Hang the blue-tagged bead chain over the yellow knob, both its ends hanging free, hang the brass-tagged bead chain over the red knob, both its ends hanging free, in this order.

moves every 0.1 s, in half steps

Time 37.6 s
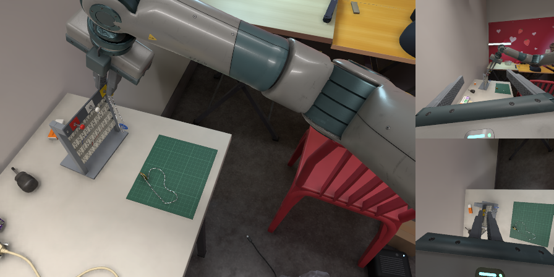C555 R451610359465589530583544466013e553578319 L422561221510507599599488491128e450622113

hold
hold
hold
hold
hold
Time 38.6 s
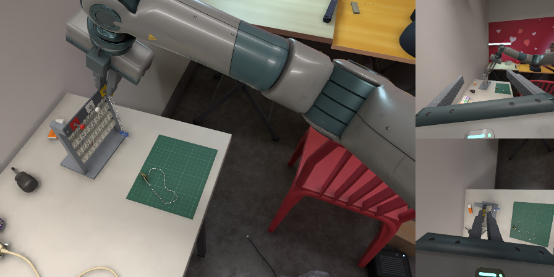C555 R451610359465589530583544466013e553578319 L422561221510507599599488491128e450622113

hold
hold
hold
hold
hold
hold
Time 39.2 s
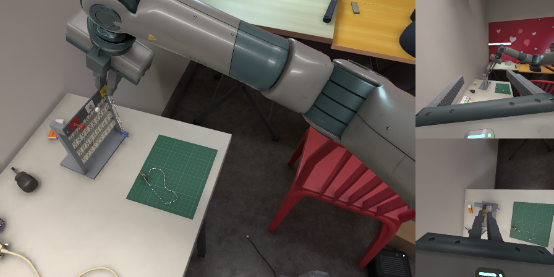C555 R451610359465589530583544466013e553578319 L422561221510507599599488491128e450622113

R519490488
R538486480501500499500
R560486468502496496500e551502506
R568492459503488495500e559502506
R561508454505476490500
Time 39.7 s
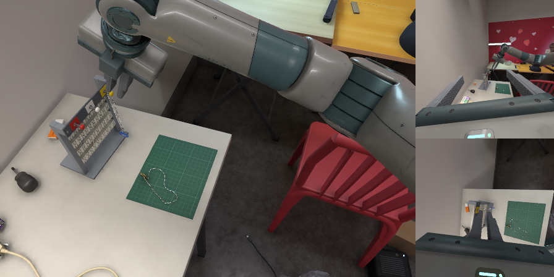C555 R459608355466589531584543468013e560578320 L422561221510507599599488491128e450622113

R548524452506466486500
R537536454509462484500
R531542454511460482500
R531544454511458482500
R531542454510458481500
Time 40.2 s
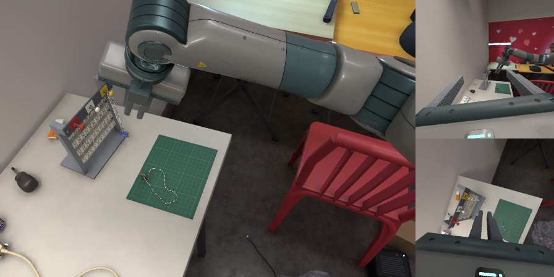C555 R467615346468590528593535495013e570578321 L422561221510507599599488491128e450622113

R532542455510458481500
R531542454508458482500
R531544454509458484500
R532544455509458484500
R531544454511458482500
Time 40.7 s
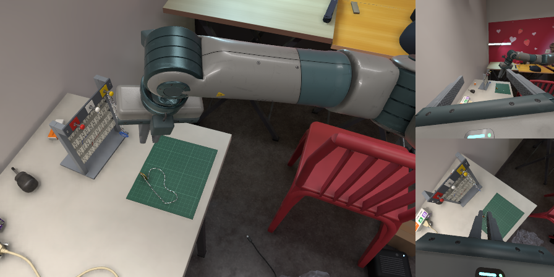C555 R474625337471592526594522525013e577578321 L422561221510507599599488491128e450622113

R531542457511458482503
R531542454511458482500
R530542455511458482500
R529544458511458482500
R528546462508458482500
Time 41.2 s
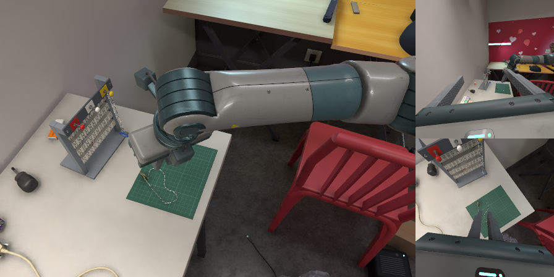C555 R480634328475594525584507554016e581577321 L422561221510507599599488491128e450622113

R523548469505462482500
R517550474498466480500
R511556482487478477500e468526491
R506560489477488475500
R500562494470496473500
